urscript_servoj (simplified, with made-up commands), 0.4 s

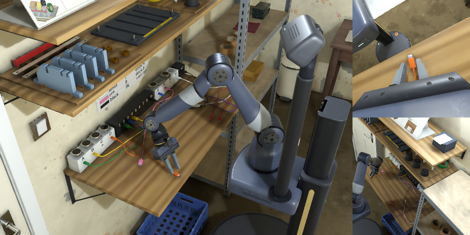R joints -31 42 86 19 75 -146, 361 261 951, -46 9 -88, 20 98 0, 29. Torso joints 528. Base. Camera -216 1256 2085, 39 -69 -60, -88 -48 -1
servoj([-0.5369, 0.7260, 1.4924, 0.3296, 1.3141, -2.5525])
rq_move(188)
set_torso([0.528])
set_base([0.000, 0.000, 0.0000])

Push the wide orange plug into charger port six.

servoj([-0.5389, 0.7540, 1.5120, 0.3423, 1.2628, -2.5620])
